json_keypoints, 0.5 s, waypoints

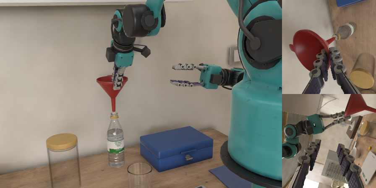R 630 -18 362, 7 99 13, 8 13 -99, 40. L 718 175 337, 53 -3 -85, -85 -1 -53, 4. Camera -231 518 570, 88 -40 -26, -42 -91 -2
{"right": {"points": [621.5, -137.1, 346.1, 627.2, -22.3, 391.6, 632.0, -14.6, 332.7]}, "left": {"points": [654.4, 178.1, 438.2, 708.0, 174.5, 330.2, 728.6, 174.7, 343.2]}}

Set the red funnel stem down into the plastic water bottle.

{"right": {"points": [621.5, -137.2, 346.1, 627.2, -22.4, 391.6, 631.9, -14.7, 332.8]}, "left": {"points": [654.1, 177.7, 429.9, 709.6, 174.1, 323.1, 726.5, 174.2, 333.8]}}
